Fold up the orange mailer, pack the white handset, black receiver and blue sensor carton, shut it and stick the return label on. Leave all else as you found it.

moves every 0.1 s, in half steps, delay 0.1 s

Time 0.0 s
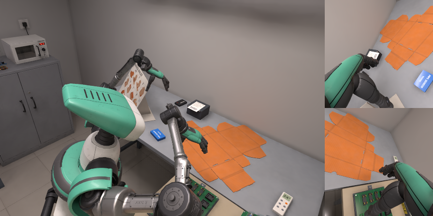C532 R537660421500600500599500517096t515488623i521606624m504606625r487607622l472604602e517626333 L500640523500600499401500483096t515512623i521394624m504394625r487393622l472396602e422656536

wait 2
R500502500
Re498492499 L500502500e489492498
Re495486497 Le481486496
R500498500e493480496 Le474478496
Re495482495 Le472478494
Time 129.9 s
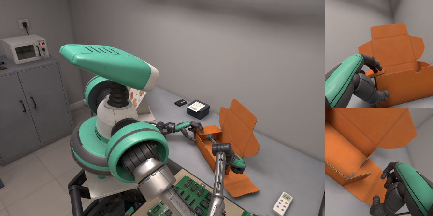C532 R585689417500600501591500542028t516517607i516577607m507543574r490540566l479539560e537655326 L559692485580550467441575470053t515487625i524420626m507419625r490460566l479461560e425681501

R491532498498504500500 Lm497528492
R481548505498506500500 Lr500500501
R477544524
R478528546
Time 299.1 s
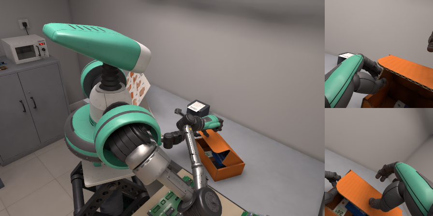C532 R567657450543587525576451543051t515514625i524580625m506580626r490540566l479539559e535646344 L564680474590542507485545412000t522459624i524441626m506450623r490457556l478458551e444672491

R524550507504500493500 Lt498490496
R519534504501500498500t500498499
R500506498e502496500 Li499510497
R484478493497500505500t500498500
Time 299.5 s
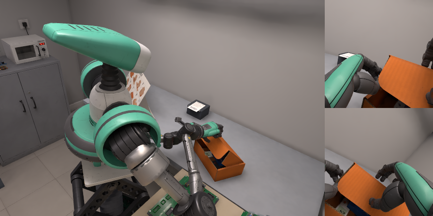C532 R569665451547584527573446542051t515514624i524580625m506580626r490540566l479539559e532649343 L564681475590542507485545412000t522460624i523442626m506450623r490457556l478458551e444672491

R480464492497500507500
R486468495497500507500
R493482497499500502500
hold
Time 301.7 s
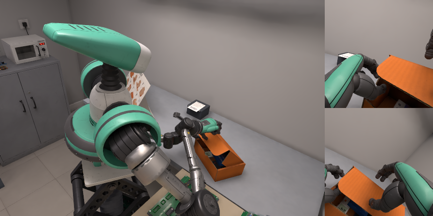C532 R566660450544587525575450543052t515513624i524580625m506580626r490540566l479539559e534647343 L564681474590543506485545412022t515472624i524434626m506435625r490460565l478460558e444672491

L482502500e488496511
L450506497l501500501e461496519
Rt500501500 L431496520499510502500t500506500i500495500m500494500e434482552
L438474558499526506500t500511500i500489500m500489500e421452601
L459452590500542510500t500516500i500484500m500484500l500501501e424412639
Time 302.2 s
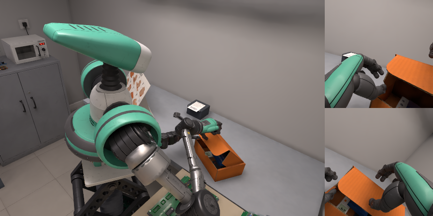C532 R566660450543587525575450543052t515513624i524580625m506580626r490540566l479539559e534647343 L556681475590543504483544412024t515472624i524434626m506434625r490460566l479460559e437671495

L480448597501550514500t500518500i500482500m500482500e440382646
L496456581508550519500t500519500i500482500m500482500e466376625
L511468557520544524500t500519500i500484500m500482500e494390596
L523478538531540526500t500517499i500483499m500482500
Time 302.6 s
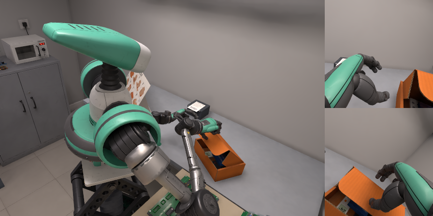C532 R566659450544586525575450543051t515514624i524580625m506580626r490540566l479539559e534647343 L551672491583552478453543423064t515492625i524413626m506413625r490460566l478461560e425650522

L532484532533540527500t500514498i500486498m500486500
L538488530534540529500
Rt500499500 L540488530534540529500
L541488527534540529500
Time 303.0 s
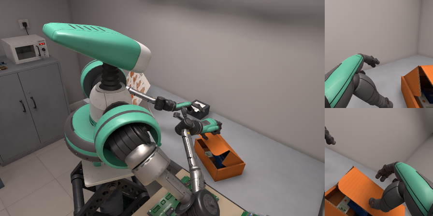C532 R566660450544586525575450543051t515514624i524580625m506580626r490540566l479539559e534647343 L555670498564571471427545449096t515511623i524395624m506395625r490460566l478461560e430634533

L543490525534540529500
Rt500499500 L544490521534540529500
L547492516535540527500
L548492511536544520500
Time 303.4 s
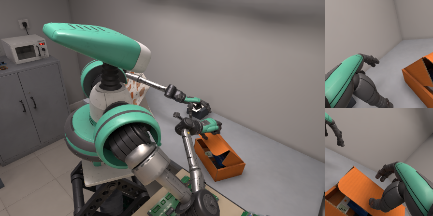C532 R566659450544586525575450543051t515514624i524580625m506580626r490540566l479539559e534647343 L563669504541587475409537481096t515512623i524394624m506394625r490460566l478461560e443621539

L548496505535546510500
Rt499498500 L549496501533548502500
L551500496533550499500
L554502494532550497500
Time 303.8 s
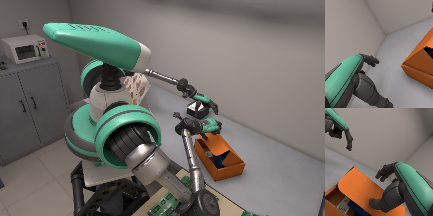C532 R566659450544587525575450543051t515514624i524580625m506580626r490540566l479539559e534647343 L572668506527595486406529516096t515512623i524394624m506394625r490460566l478461560e457613538

L553504492534550496500
L553504492534548498500
L553504492534548498500
L553506490534548496500
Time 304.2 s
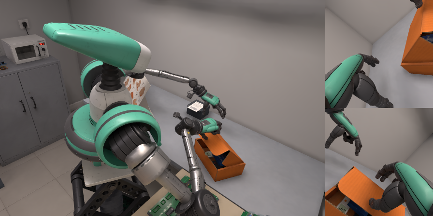C532 R566660450544587525575450543052t515513624i524580625m506580626r490540566l479539559e534647343 L583669506526597499418522553096t515512623i524394624m506394625r490460566l478461560e471615532

L551508488534550496500
L547510483532548497500
L547512475530544497500
L545522455523538495500e563498436
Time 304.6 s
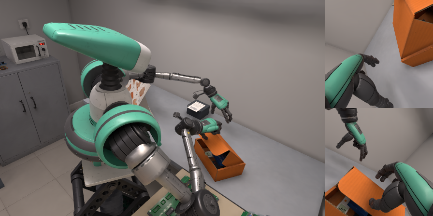C532 R566660450544587525575450543052t515513624i524580625m506580626r490540566l479539559e534647343 L593671504529595512441508580096t515512623i524394624m506394625r490460566l478461560e485617522

L543534428513530495500
L537546411507524494500
Rt500499500 L529552403503522493500
L517558414503518493500
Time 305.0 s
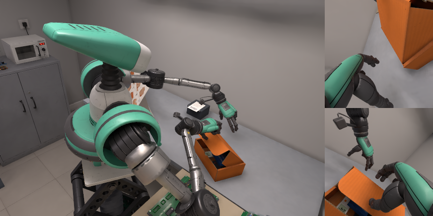C532 R566660450544586525575450543052t515513624i524580625m506580626r490540566l479539559e534647343 L602677491535593515460500592096t515512623i524394624m506394625r490460566l478461560e497618508

L503560434
L494556456
L487546472
L490530484
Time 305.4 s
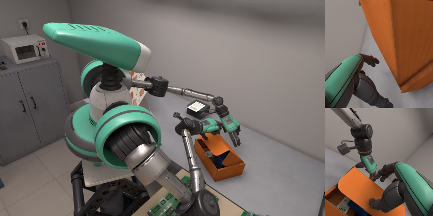C532 R566660450544587525575450543052t515513624i524580625m506580626r490540566l479539559e534647343 L604689477538591513468500595096t515512623i524394624m506394625r490460566l478461560e500625499

L497514495
hold
L500500500
hold
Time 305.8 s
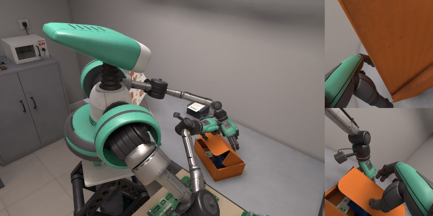C532 R566660450544587525575450543052t515513624i524580625m506580626r490540566l479539559e534647343 L603693475539591513468500595096t515512623i524394624m506394625r490460566l478461560e499627499

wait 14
Rt500499501
hold
hold
hold
Rt500499500
hold
Rt500499499
hold
hold
hold
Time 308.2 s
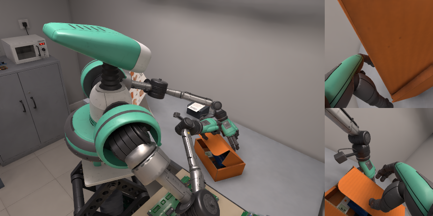C532 R566660450544587525575450543052t515513624i524580625m506580626r490540566l479539559e534647343 L603693475538591513468500595096t515512623i524394624m506394625r490460566l478461560e499627499

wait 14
Rt500499501
hold
hold
hold
hold
hold
hold
Rt500499499
hold
hold
hold
hold
hold
hold
hold
hold
hold
hold
hold
hold
Rt500500501
hold
hold
hold
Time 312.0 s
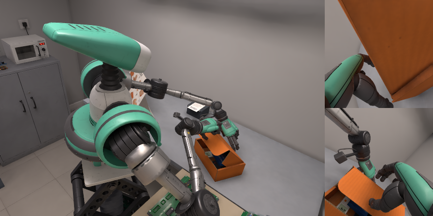C532 R566659450544587525575450543052t515513625i524580625m506580626r490540566l479539559e534647343 L603693475538591513468500595096t515512623i524394624m506394625r490460566l478461560e499627499

hold
hold
hold
hold
Rt499499499
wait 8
Rt500500501
R501508498
R504522493500502500500
R511532493501504498500
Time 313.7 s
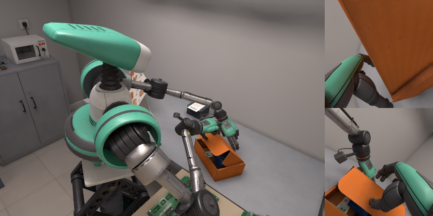C532 R566660450544586525575450543051t515514625i524580625m506580626r490540566l479539559e534647343 L603693475539591513468500595096t515512623i524394624m506394625r490460566l478461560e499627499

R518534500501502496500
R524532505503502493500t499498500
R526532506503500493500
R520534506503500495500t499503499i499499500m500498499
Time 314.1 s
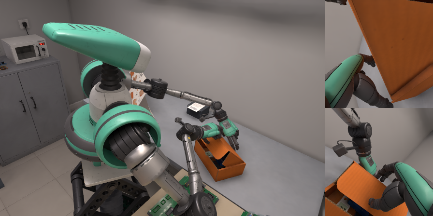C532 R569666450546585525575447541052t515513625i524580625m506580626r490540566l479539559e532648342 L603693475539591513468500595096t515512623i524394624m506394625r490460566l478461560e499627499

R511536502t500512499i499495500m500494499r500500498l500500499
R500536498t501520497i499491499m500491498r500500497l500500497e495506495
R493536496500500502500t501516498m500493499
R491532496500500500500t500509499r500500497
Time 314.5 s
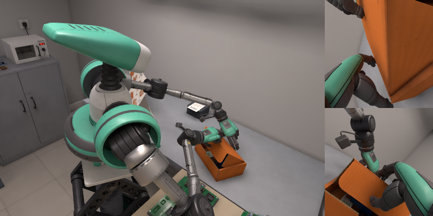C532 R571673450548584526574446540041t516520624i523577625m506575624r490540564l478539557e531650342 L603693475539591513467500595096t515512623i524394624m506394625r490460566l478461560e499627499

R491530496501500498500t499501500i500497500m500499501l501501498 Li500501500
R493528496503500493500r500501498l501501499
R495524495502500491500
R497520497502500491500t499504499i500499500
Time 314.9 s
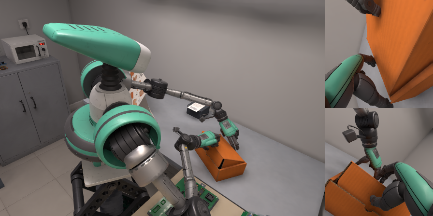C532 R568678449550582528572443539040t516520624i523575625m506574625r490541561l479540555e528652340 L603693475538591513467500595096t515512623i523395624m506394625r490460566l478461560e499627499

R497518497503500495500 Li501501500
R498514499503500497500t499507499i500496500m500497499 Li501502501
Rm500496499 Li501504501
R502504500 Li500504502
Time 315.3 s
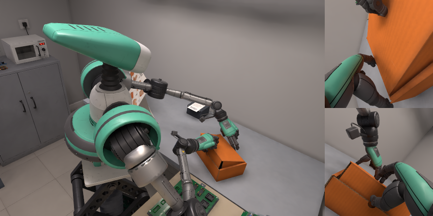C532 R568680449553580529570440538039t515521624i524575625m506575625r490541561l479540555e526653339 L603693475538591513467500595096t515512623i523396624m506394625r490460566l478461560e499627499

Li500505502
Li500505501
hold
L500500500
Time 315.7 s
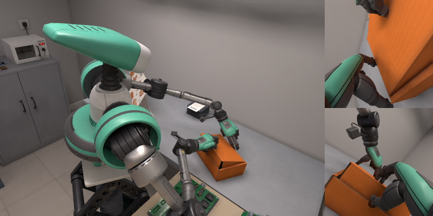C532 R568680449553580530570439538038t515521624i524574625m506574625r490541561l479540555e526653339 L603693475538591513467500595096t515512623i523402626m506394625r490460566l478461560e499627499

Rr500500499 Li501502501
Rl500500499
hold
Li501499499
Rr500501499 Li501497499
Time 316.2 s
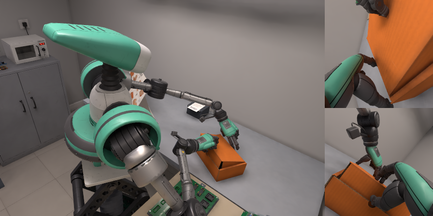C532 R568680449553580530570440538038t515521624i524574625m506574625r490541560l479540554e526653339 L603693475538591513467500595096t515512623i523405627m506394625r490460566l478461560e499627499

Li501496499
Li500498500
Rl500500499 Li500499500
Rr500500499 Li500498499
hold
Li501497499
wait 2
Li501500500
Li500501500
hold
Li500501500
hold
Li501501500
hold
Li501501501
Li501501501
Li500502501
